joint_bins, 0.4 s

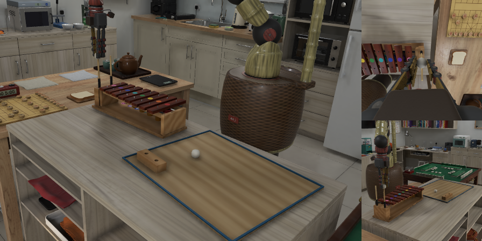R joints 42 41 17 52 0 69 -52, 598 -518 268, 0 -1 -100, 16 -99 1, 29. Torso joints 266. Base. Camera 1350 944 607, -61 -70 -38, -76 64 5

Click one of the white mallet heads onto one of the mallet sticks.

128 129 131 130 128 121 128 0 128 128 128 128
